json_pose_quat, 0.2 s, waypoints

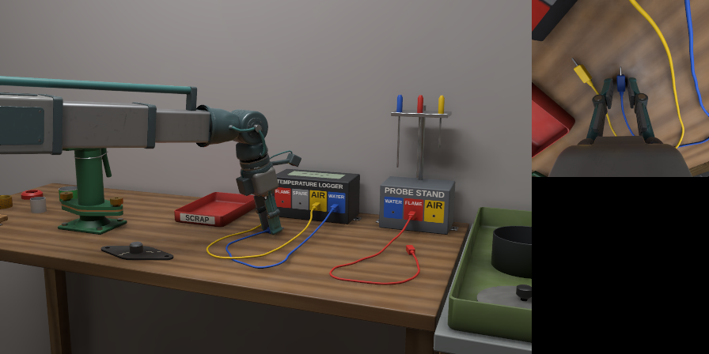R 610 523 19, 20 16 -97, 64 -77 0, 24. Base. Camera 791 -766 400, -14 97 -21, 99 14 -1
{"arm": {"position": [0.610, 0.523, 0.019], "rotation": [0.044, -0.933, -0.337, -0.122], "gripper": 0.024}, "base": [0.000, 0.000, 0.000]}

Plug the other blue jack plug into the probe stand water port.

{"arm": {"position": [0.610, 0.522, 0.018], "gripper": 0.000}}
